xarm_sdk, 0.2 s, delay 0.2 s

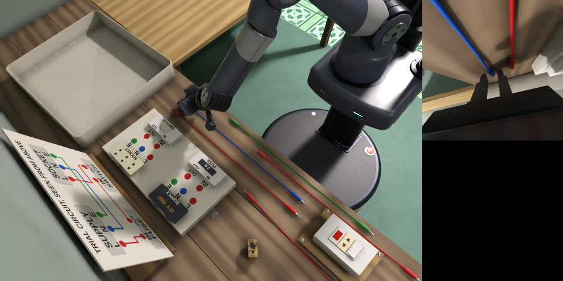R 460 -354 21, -3 -71 -70, 100 -4 1, 23. Camera 827 195 853, -33 -39 -86, -70 71 -6
arm.set_servo_cartesian([459.6, -353.9, 20.5, 179.6, 45.3, 87.2])
arm.set_gripper_position(176)

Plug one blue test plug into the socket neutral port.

arm.set_servo_cartesian([458.9, -353.7, 10.8, 179.5, 45.3, 87.2])
